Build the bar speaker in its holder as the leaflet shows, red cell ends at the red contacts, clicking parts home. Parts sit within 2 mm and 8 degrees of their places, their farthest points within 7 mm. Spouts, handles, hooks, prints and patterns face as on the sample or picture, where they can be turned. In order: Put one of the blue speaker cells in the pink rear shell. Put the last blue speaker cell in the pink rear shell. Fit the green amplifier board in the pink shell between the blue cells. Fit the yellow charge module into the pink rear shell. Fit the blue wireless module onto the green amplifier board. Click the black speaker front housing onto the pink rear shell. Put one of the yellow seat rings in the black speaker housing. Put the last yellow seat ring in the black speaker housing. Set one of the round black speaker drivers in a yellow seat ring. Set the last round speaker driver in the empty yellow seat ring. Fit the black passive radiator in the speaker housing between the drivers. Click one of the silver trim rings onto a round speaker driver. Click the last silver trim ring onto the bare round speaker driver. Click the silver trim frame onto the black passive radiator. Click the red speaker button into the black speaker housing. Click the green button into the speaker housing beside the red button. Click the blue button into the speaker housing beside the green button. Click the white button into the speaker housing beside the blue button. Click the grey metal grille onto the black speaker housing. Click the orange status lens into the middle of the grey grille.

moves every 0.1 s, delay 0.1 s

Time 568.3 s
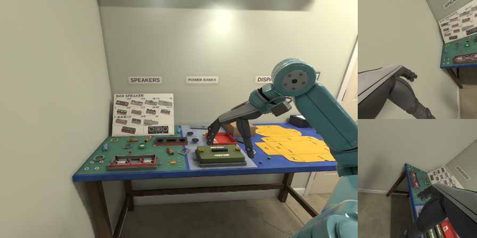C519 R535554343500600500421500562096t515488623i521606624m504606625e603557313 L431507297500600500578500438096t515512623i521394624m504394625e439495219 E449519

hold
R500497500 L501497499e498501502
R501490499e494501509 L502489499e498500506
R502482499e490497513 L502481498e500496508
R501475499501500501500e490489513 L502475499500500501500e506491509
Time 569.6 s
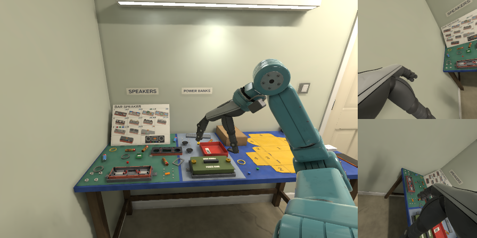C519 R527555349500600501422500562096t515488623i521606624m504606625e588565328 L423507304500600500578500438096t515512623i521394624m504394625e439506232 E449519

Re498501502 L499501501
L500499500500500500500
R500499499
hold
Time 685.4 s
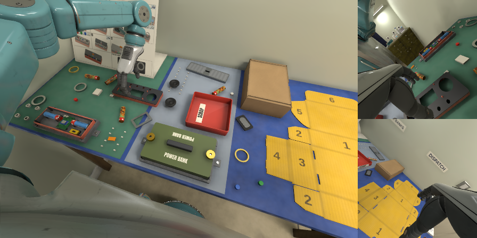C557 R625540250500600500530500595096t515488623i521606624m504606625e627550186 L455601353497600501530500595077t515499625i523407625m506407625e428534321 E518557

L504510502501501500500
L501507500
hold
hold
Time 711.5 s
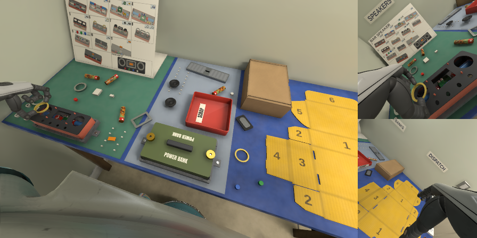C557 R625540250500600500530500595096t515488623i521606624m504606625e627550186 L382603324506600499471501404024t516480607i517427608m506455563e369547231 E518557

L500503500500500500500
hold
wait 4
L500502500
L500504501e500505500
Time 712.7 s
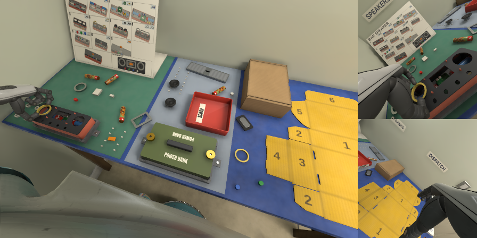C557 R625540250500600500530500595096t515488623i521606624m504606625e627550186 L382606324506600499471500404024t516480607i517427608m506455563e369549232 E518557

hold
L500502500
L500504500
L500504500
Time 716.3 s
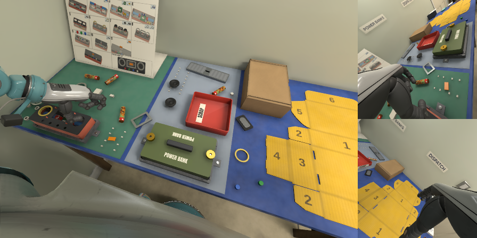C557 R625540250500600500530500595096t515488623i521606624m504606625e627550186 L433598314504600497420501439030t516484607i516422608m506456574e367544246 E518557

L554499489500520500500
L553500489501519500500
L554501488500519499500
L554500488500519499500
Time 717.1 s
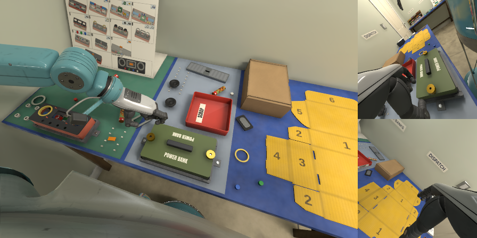C557 R625540250500600500530500595096t515488623i521606624m504606625e627550186 L479598305502600495400502492030t516484607i516422608m506456574e384534296 E518557

L554500488500520499500
L554500489500519499500
L554500488501519499500e563497529
L554500488501519500500e565499522
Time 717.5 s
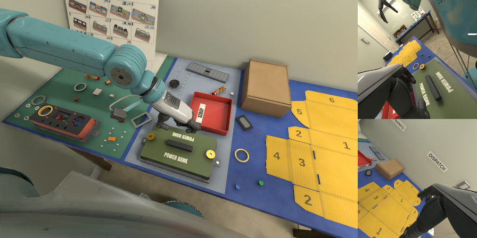C557 R625540250500600500530500595096t515488623i521606624m504606625e627550186 L501598300500600495402501520030t516484607i516422608m506456574e409531315 E518557

L554500489501519500500e562505516
L554499488500519499500e563510509
L553500488500520499500e562514504
L552500489501519499500e559515499
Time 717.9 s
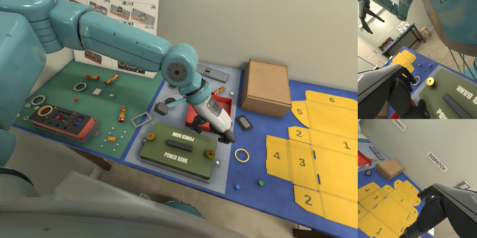C557 R625540250500600500530500595096t515488623i521606624m504606625e627550186 L524597295499600496412501547030t516484607i516422608m506456574e436533322 E518557

L549504489501518500500e558517494
L541508491500516500500e549517490
L531513493500513499500e538517489
L520520496500507499500e524516491
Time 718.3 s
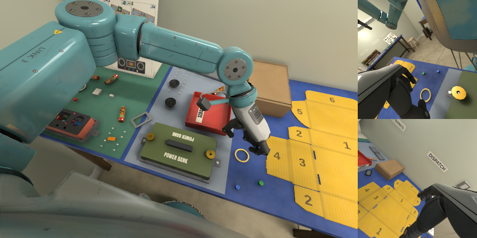C557 R625540250500600500530500595096t515488623i521606624m504606625e627550186 L544599291498600497427500568030t516484607i516422608m506456574e460539320 E518557

L511524498
L505521499
L501515500
L500508501
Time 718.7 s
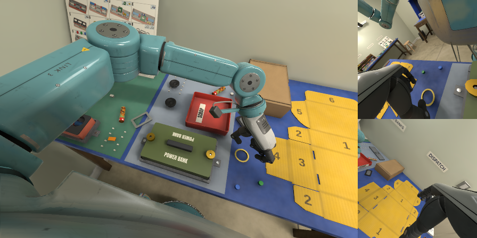C557 R625540250500600500530500595096t515488623i521606624m504606625e627550186 L550608290498600496432501573030t516484607i516422608m506456574e468546317 E518557

hold
L500500500
hold
hold
hold
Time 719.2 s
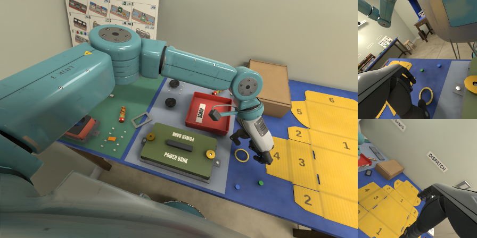C557 R625540250500600500530500595096t515488623i521606624m504606625e627550186 L550610290498600497431501573030t516484607i516422608m506456574e468547317 E518557

hold
L500506500
L501512500
L501516500
L500516500
L500515500
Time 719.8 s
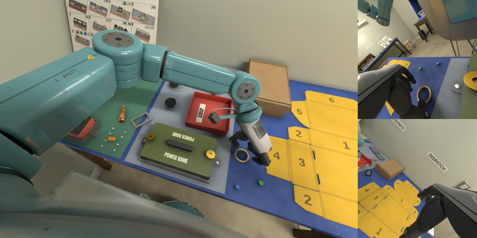C557 R625540250500600500530500595096t515488623i521606624m504606625e627550186 L551614290498600497431501573030t516484607i516422608m506456574e468550317 E518557

L500512500
L500506500
hold
L500500500
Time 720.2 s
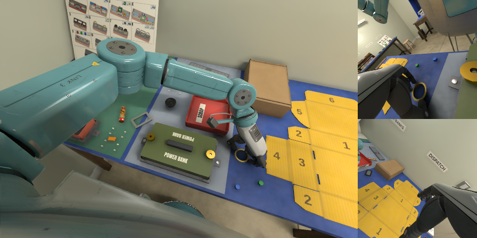C557 R625540250500600500530500595096t515488623i521606624m504606625e627550186 L551619290498600497431501573030t516484607i516422608m506456574e468553316 E518557

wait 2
Lt501495500i500504500
hold
Li500505500
Lt500496500i500505500
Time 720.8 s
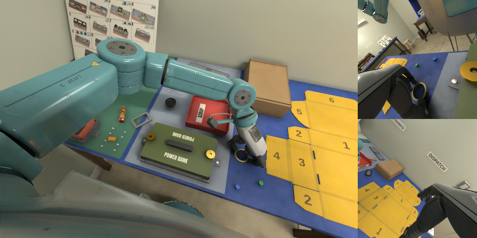C557 R625540250500600500530500595096t515488623i521606624m504606625e627550186 L551619290498600497431501573024t517481607i516425608m506456574e469553316 E518557

Li501505500
Lt499501499i500502499
Lt500498498i501504498m500500498
Lt500494498i501507497m500500497
Lt501493498m500500497
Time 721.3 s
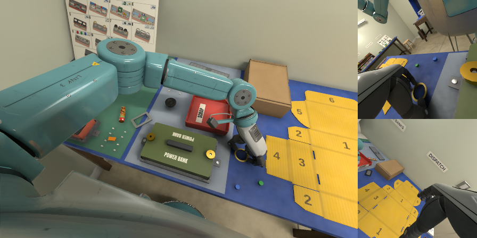C557 R625540250500600500530500595096t515488623i521606624m504606625e627550186 L551619290498600497431501573024t516481607i517428608m506456574e469553316 E518557

Lt500492498i501508497m500500497
Lm500500497
Lm500500497
Lm500500497
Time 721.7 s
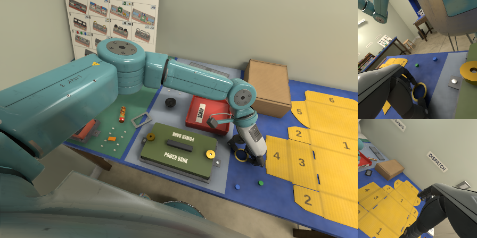C557 R625540250500600500530500595096t515488623i521606624m504606625e627550186 L551619290498600497431501573024t517481607i517427608m506456569e469553316 E518557

hold
L500499500m500500497
L500497500
L500495500m500500497
L500494500
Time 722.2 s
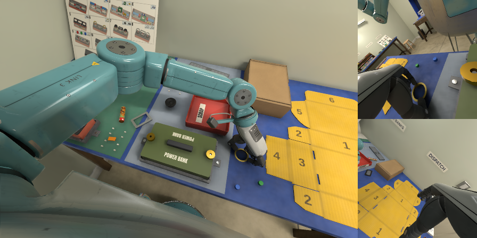C557 R625540250500600500530500595096t515488623i521606624m504606625e627550186 L551618290498600497431501573024t517481607i517427608m506456565e468553316 E518557

L500493500
L500493500m500499499
hold
L500498500
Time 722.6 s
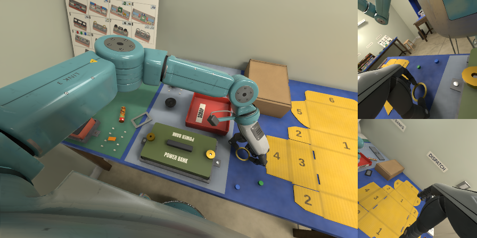C557 R625540250500600500530500595096t515488623i521606624m504606625e627550186 L551615290498600497431501573024t517481607i517427608m506456563e468552316 E518557

Le501495501
hold
hold
hold
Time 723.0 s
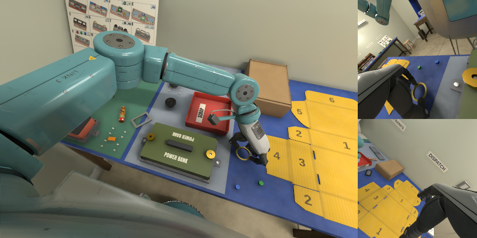C557 R625540250500600500530500595096t515488623i521606624m504606625e627550186 L551615290498600497431501573024t517481607i517427608m506455563e468550317 E518557

L499489500
L497477500
L488467503
L477465505500499500500
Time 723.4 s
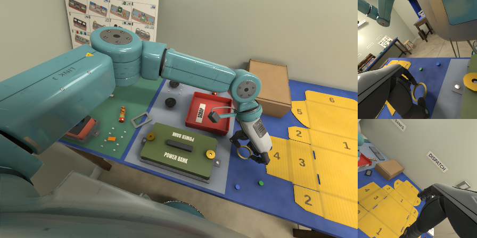C557 R625540250500600500530500595096t515488623i521606624m504606625e627550186 L550610290498600497431501573024t517481607i517427608m506455563e467547317 E518557

L463473507500498500500e461479512
L451486509500497501500e451485511
L445495510499497501500e445491508
L444499511499497500500
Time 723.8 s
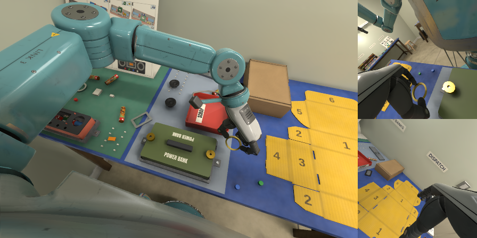C557 R625540250500600500530500595096t515488623i521606624m504606625e627550186 L536599293498600498429501571024t517481607i517427608m506455563e452539322 E518557

L445501511499497500500
L445501511500497501500
L444501510500497501500e444497488
L445501510500497501500e445496484
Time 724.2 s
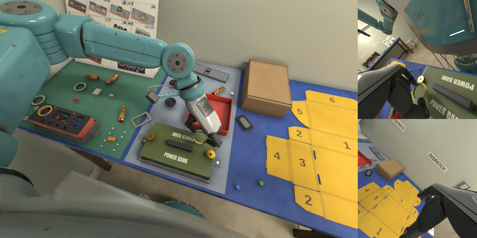C557 R625540250500600500530500595096t515488623i521606624m504606625e627550186 L512599297499600497426501567024t517481607i517427608m506455563e427539321 E518557

L445501511499497501500e446499479
L445501511499497501500e448501475
L445500511e450500471
L445500511500498501500e454499468
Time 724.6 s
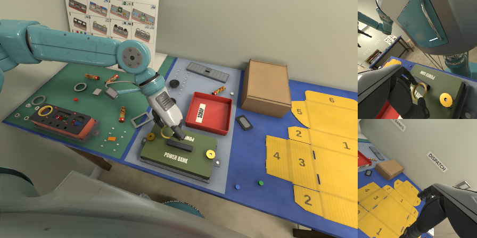C557 R625540250500600500530500595096t515488623i521606624m504606625e627550186 L489599301499600496423501564024t517481607i517427608m506455563e404538312 E518557

L445500511500497501500
L444500510500497501500
L444500510499497501500
L445500511499497501500
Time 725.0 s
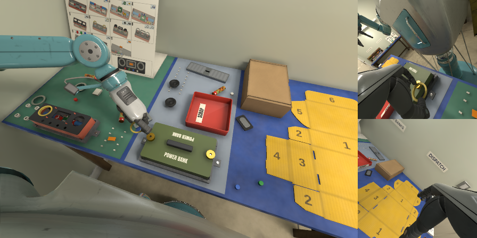C557 R625540250500600500530500595096t515488623i521606624m504606625e627550186 L465599305499600496421501561024t517481607i517427608m506455563e385538297 E518557

L445501512500497501500
L445500511500497501500
L446500511500497501500
L448501510500497501500
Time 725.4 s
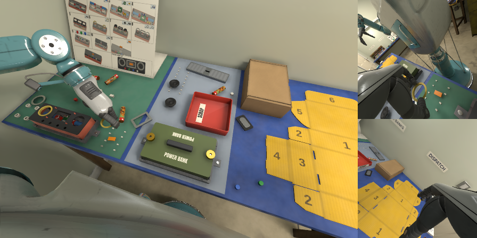C557 R625540250500600500530500595096t515488623i521606624m504606625e627550186 L442599309499600496418501557024t517481607i517427608m506455563e374538281 E518557

L453502510500497501500
L459503509
L467507507500499501500
L476510505500499501500
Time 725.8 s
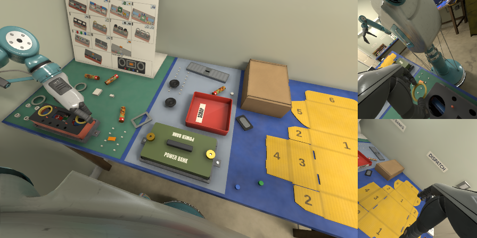C557 R625540250500600500530500595096t515488623i521606624m504606625e627550186 L422600313499600496416501554024t517481607i517427608m506455563e371538272 E518557

L486511503
L494511501
L499507500
hold
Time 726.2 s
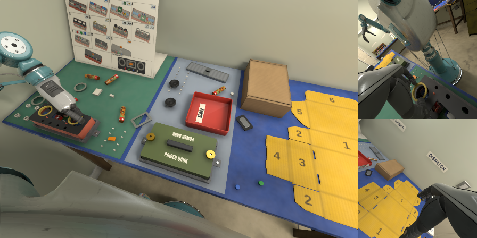C557 R625540250500600500530500595096t515488623i521606624m504606625e627550186 L415604314498600496415501553024t517481607i517427608m506455563e370538271 E518557

L500500500
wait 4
L500502500
L501504500499500500500
hold
